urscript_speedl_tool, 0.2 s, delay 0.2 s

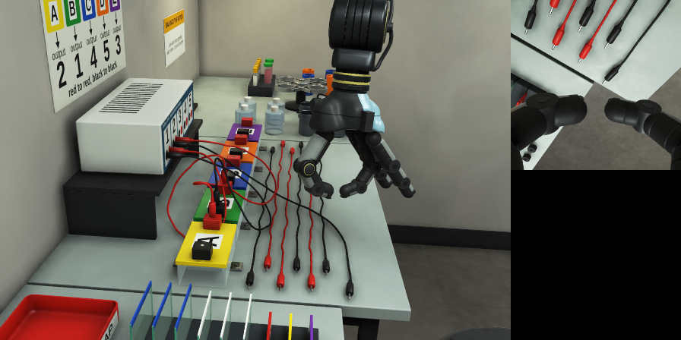R 143 384 797, -7 99 -15, 92 12 38, 15, tips 0 -20 158, 30 124 158, 0 18 160, -30 125 157. Base. Camera 550, 1 39 92, 100 -2 0

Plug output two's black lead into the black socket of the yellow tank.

speedl(in_tool([-0.022, 0.026, 0.190, -0.07, 0.07, 0.71]), a=5)
rq_move(230)
set_thumb([0.000, 0.000, 0.000])
set_index([0.000, 0.000, 0.000])
set_middle([0.000, 0.000, 0.000])
set_ring([0.000, 0.000, 0.000])
set_base([0.000, 0.000, 0.00])
